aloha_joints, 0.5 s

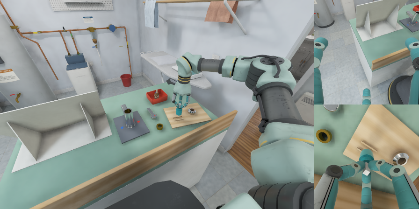R joints 107 52 -113 84 -108 98 -85, 539 -378 120, 0 0 -100, -11 -99 0, 8, tips 0 -11 146, 11 6 146, -11 6 146. L joints 154 26 74 124 -65 -134 4, 212 501 331, 82 -25 -51, -4 -92 40, 142, tips 0 82 147, 71 -41 147, -71 -41 147. Torso joints 370. Base. Head -25 39. Camera 103 -36 556, 71 -33 -63, -42 -91 0
[2.679, 0.461, 1.292, 2.158, -1.138, -2.338, 0.065, 1.00, 0.000, 0.082, 0.147, 0.071, -0.041, 0.147, -0.071, -0.041, 0.147, 1.863, 0.908, -1.973, 1.467, -1.892, 1.702, -1.475, 0.06, 0.000, -0.011, 0.146, 0.011, 0.006, 0.146, -0.011, 0.006, 0.146, 0.370, 0.000, 0.000, 0.000, -0.430, 0.673]

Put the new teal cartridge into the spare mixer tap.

[2.679, 0.461, 1.293, 2.157, -1.138, -2.338, 0.067, 1.00, 0.000, 0.082, 0.147, 0.071, -0.041, 0.147, -0.071, -0.041, 0.147, 1.994, 0.707, -1.966, 1.397, -1.824, 1.844, -1.516, 0.00, 0.000, -0.007, 0.144, 0.002, 0.002, 0.142, -0.002, 0.002, 0.142, 0.369, 0.000, 0.000, 0.000, -0.430, 0.673]
